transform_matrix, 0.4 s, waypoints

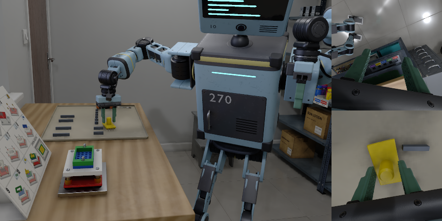R 153 -577 41, -1 1 -100, 75 -66 -1, 40. L 381 246 294, 1 0 -100, 100 -1 1, 56. Base. Camera 1351 244 491, -88 -39 -26, -41 91 5
right matrix: 0.658 0.753 -0.005 0.153 0.753 -0.658 0.007 -0.577 0.002 -0.008 -1.000 0.041; gripper: 0.040
left matrix: 0.013 1.000 0.007 0.381 1.000 -0.013 0.001 0.246 0.001 0.007 -1.000 0.294; gripper: 0.056
base: 0.000 0.000 0.000

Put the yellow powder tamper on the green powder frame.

right matrix: 0.658 0.753 -0.004 0.153 0.753 -0.658 0.005 -0.577 0.001 -0.007 -1.000 0.042; gripper: 0.018
left matrix: 0.013 1.000 0.008 0.381 1.000 -0.013 0.001 0.246 0.001 0.008 -1.000 0.295
